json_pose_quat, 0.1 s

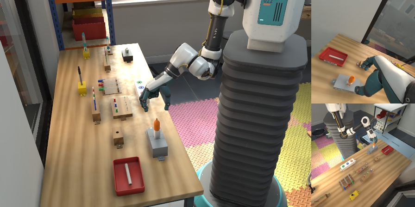R 398 -371 185, 18 6 -98, 42 -91 2, 60, tips 15 9 124, 24 84 126, 6 83 125, -10 41 62, -22 40 56. Base. Camera 1201 -44 804, -76 -31 -57, -37 93 -1
{"arm": {"position": [0.398, -0.371, 0.185], "rotation": [0.011, -0.972, -0.212, -0.096], "gripper": 0.060, "thumb": [0.015, 0.009, 0.124], "index": [0.024, 0.084, 0.126], "middle": [0.006, 0.083, 0.125], "ring": [-0.010, 0.041, 0.062], "little": [-0.022, 0.040, 0.056]}, "base": [0.000, 0.000, 0.000]}

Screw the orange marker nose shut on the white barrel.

{"arm": {"position": [0.381, -0.376, 0.199], "rotation": [0.031, -0.964, -0.174, -0.200], "thumb": [0.014, 0.008, 0.125], "index": [0.024, 0.085, 0.125], "middle": [0.006, 0.084, 0.125], "ring": [-0.010, 0.041, 0.064], "little": [-0.021, 0.040, 0.058]}}
